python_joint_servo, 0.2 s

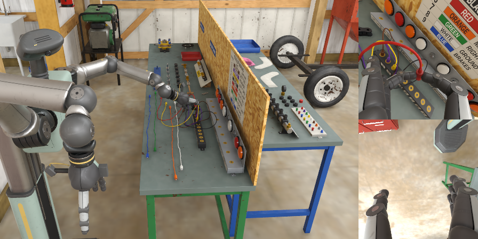R joints 6 143 -18 94 -77 52 -2, 341 -591 435, 0 0 -100, 0 100 0, 126, tips 0 -75 145, 23 74 147, 0 74 147, -23 74 147. L joints 81 64 -94 93 -29 -44 -122, 737 468 190, 79 31 -53, 56 -71 43, 7, tips 0 15 129, 23 -87 141, 0 -10 131, -23 -77 145. Torso joints 819. Base. Camera 537 -1236 1057, 5 87 -49, 100 -6 0
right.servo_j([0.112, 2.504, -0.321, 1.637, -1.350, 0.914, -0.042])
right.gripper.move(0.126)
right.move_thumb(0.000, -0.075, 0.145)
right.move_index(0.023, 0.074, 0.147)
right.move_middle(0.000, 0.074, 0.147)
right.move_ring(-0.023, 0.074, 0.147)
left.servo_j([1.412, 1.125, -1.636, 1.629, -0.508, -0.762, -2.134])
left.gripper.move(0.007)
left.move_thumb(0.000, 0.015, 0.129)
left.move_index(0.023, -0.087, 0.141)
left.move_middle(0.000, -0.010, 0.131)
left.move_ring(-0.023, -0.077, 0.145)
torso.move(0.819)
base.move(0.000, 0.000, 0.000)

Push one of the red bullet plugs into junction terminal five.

left.servo_j([1.406, 1.015, -1.679, 1.527, -0.505, -0.845, -2.228])
left.gripper.move(0.000)
left.move_thumb(0.000, -0.007, 0.113)
left.move_index(0.023, -0.088, 0.141)
left.move_middle(0.000, 0.024, 0.097)
base.move(0.000, 0.000, -0.001)
